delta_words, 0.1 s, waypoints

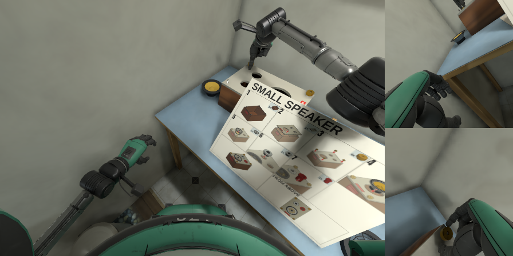R 265 379 615, 0 100 1, 39 -1 92, 23, tips 12 18 124, 15 68 126, 7 45 64, -11 42 57, -22 42 51. L -176 533 247, 15 91 39, -35 41 -84, 46, tips 15 -17 124, 21 -77 125, 4 -77 125, -13 -77 121, -27 -79 109. Base. Head 0 50. Camera 527, -1 83 56, 100 1 0

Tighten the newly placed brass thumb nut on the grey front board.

R right 2 up 2 near 1 tipnear 1 ccw 3 open 6t503497501i500505500m500499505r500498507l501498505 L down 1 cw 1 open 1t500500500i500499501m501500500r500500500l500500500 B500500500 E499498
